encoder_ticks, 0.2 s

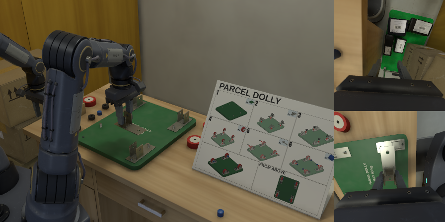R joints -48 20 -33 101 -9 68 -67, 412 -130 877, 0 0 -100, -100 6 0, 30. L joints 7 25 -12 106 -20 45 0, 423 340 725, 0 0 -100, -7 100 0, 46. Torso joints 337. Base. Camera -411 -912 1550, 70 52 -50, 59 -81 -2
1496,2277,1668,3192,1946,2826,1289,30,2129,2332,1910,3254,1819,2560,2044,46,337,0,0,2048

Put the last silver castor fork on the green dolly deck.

1490,2303,1713,3178,1950,2827,1104,0,2128,2331,1910,3255,1819,2560,2045,46,337,0,0,2048
